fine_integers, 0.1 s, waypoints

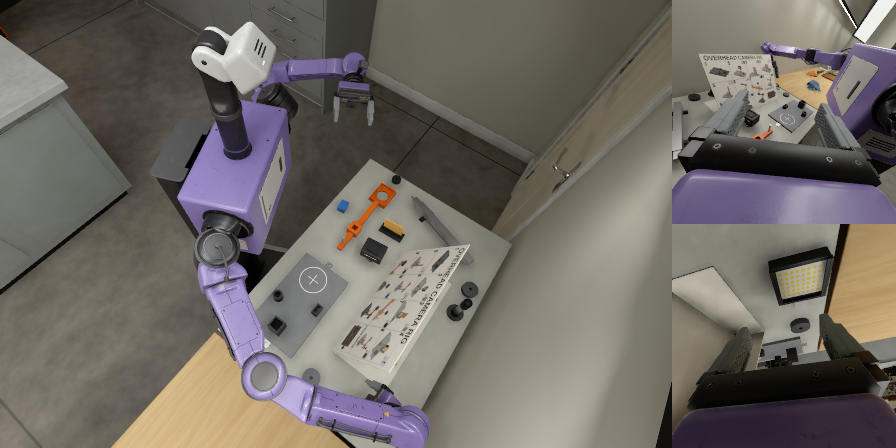R 479 -460 95, -48 21 -85, -46 -89 4, 94. L 296 279 355, 20 -98 -7, -98 -20 8, 94. Base. Camera 370 -528 1166, -5 47 -88, 98 21 5
47934,-46006,9546,-28543,7100,8137,9361,29637,27918,35461,14395,-10917,12609,9400,0,0,0

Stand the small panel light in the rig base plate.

47564,-47075,9374,-28528,7092,8177,9361,29634,27934,35449,14398,-10921,12609,9400,2,0,6
